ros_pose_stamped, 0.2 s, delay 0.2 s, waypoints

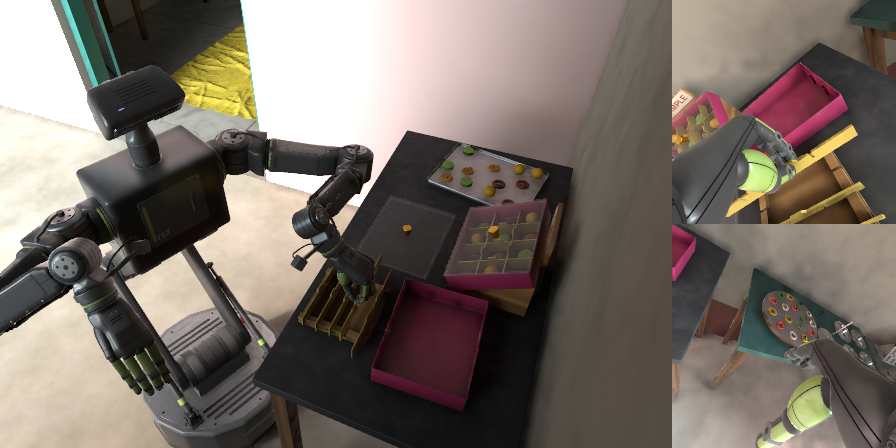R 423 -251 238, 0 0 -100, 100 0 0, 96, tips 15 -12 123, 21 106 124, 4 106 125, -13 107 122, -28 104 102. L 516 199 101, 7 2 -100, -92 -38 -7, 0, tips 15 -40 124, 24 -54 125, 6 -54 126, -10 -42 56, -22 -42 51. Base. Camera 1036 -340 1053, -53 49 -69, 69 73 -2
right_pose: {position: {x: 0.4233, y: -0.2509, z: 0.2378}, orientation: {x: -0.707, y: -0.707, z: 0.000, w: 0.002}}
right_gripper: {position: 0.0960}
right_thumb: {thumb_x: 0.0149, thumb_y: -0.0120, thumb_z: 0.1231}
right_index: {index_x: 0.0211, index_y: 0.1056, index_z: 0.1242}
right_middle: {middle_x: 0.0039, middle_y: 0.1063, middle_z: 0.1253}
right_ring: {ring_x: -0.0126, ring_y: 0.1067, ring_z: 0.1216}
right_little: {little_x: -0.0281, little_y: 0.1043, little_z: 0.1022}
left_pose: {position: {x: 0.5158, y: 0.1989, z: 0.1010}, orientation: {x: -0.830, y: 0.557, z: -0.023, w: 0.026}}
left_gripper: {position: 0.0000}
left_thumb: {thumb_x: 0.0150, thumb_y: -0.0402, thumb_z: 0.1244}
left_index: {index_x: 0.0243, index_y: -0.0537, index_z: 0.1255}
left_middle: {middle_x: 0.0057, middle_y: -0.0536, middle_z: 0.1258}
left_ring: {ring_x: -0.0098, ring_y: -0.0419, ring_z: 0.0560}
left_little: {little_x: -0.0219, little_y: -0.0416, little_z: 0.0513}
base: {forward: 0.0000, left: 0.0000, turn_left: 0.000}

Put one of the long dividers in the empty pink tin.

right_pose: {position: {x: 0.4235, y: -0.2511, z: 0.2375}, orientation: {x: -0.707, y: -0.707, z: 0.000, w: 0.001}}
left_pose: {position: {x: 0.5485, y: 0.2120, z: 0.1138}, orientation: {x: -0.829, y: 0.558, z: -0.023, w: 0.026}}
left_thumb: {thumb_x: 0.0160, thumb_y: -0.0520, thumb_z: 0.1203}
left_index: {index_x: 0.0225, index_y: -0.0485, index_z: 0.1232}
left_middle: {middle_x: 0.0057, middle_y: -0.0476, middle_z: 0.1224}
left_ring: {ring_x: -0.0098, ring_y: -0.0420, ring_z: 0.0557}
left_little: {little_x: -0.0213, little_y: -0.0409, little_z: 0.0520}
base: {forward: 0.0000, left: -0.0001, turn_left: 0.000}
